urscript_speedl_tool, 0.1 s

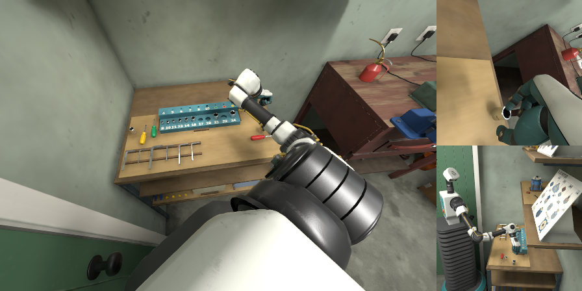R 206 555 602, 19 97 -17, 64 1 77, 15, tips 15 26 124, 15 69 125, 7 43 74, -10 40 66, -21 39 60. Base. Head -43 55. Camera 658, 0 82 57, 100 0 0

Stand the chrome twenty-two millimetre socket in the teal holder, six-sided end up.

speedl(in_tool([-0.086, 0.116, 0.062, 0.13, -0.01, 0.50]), a=5)
rq_move(217)
set_thumb([0.000, 0.000, 0.000])
set_index([0.000, 0.000, 0.000])
set_middle([0.000, 0.000, 0.000])
set_ring([0.000, 0.000, 0.000])
set_little([0.000, 0.000, 0.000])
set_base([0.000, 0.000, 0.00])
set_head([0.00, 0.00])
